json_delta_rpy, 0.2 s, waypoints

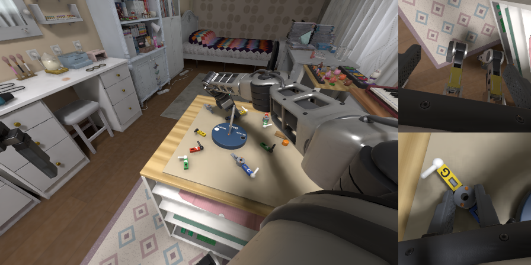R 502 -540 44, -33 -55 -76, -86 51 0, 27. L 378 142 228, 0 0 -100, 0 -100 0, 110. Base. Head -34 41. Camera 110 -48 445, 62 -43 -66, -57 -82 0

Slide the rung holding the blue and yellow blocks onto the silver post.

{"right": {"position": {"x": -4.2, "y": 4.0, "z": 32.0}, "rotation": {"roll": 0.0, "pitch": 0.0, "yaw": 5.0}, "grip": 0.19}, "left": {"position": {"x": -0.2, "y": 0.0, "z": 0.1}}, "base": {"forward": -0.3, "left": 0.0, "turn_left": 0.0}, "head": {"pan": 0.1, "tilt": 0.0}}
